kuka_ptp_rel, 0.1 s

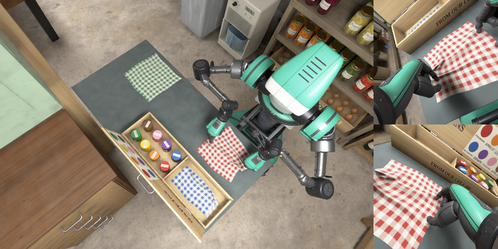R joints 75 55 -49 138 53 -93 70, 474 -116 36, 0 15 -99, 100 1 0, 34, tips 15 13 125, 15 80 126, 6 44 74, -10 40 66, -22 39 60. L joints 83 44 -52 131 67 -105 72, 440 84 47, -24 -9 -97, -97 6 24, 1, tips 14 -35 124, 17 -58 125, 6 -43 73, -10 -41 64, -22 -39 59. Torso joints 112. Base. Camera 915 39 1264, -29 -24 -93, -73 68 5

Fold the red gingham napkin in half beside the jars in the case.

R: PTP_REL {A1 0.31, A2 -0.01, A3 0.26, A4 0.17, A5 0.33, A6 -0.31, A7 0.05}
R: GRIP(33.8)
L: PTP_REL {A1 2.04, A2 0.56, A3 -1.50, A4 -0.58, A5 3.86, A6 -0.37, A7 0.73}
L: GRIP(1.6)
L: SET_ring({ring_x 0.0, ring_y 1.1, ring_z 0.2})
SET_torso({t1 -1.4})
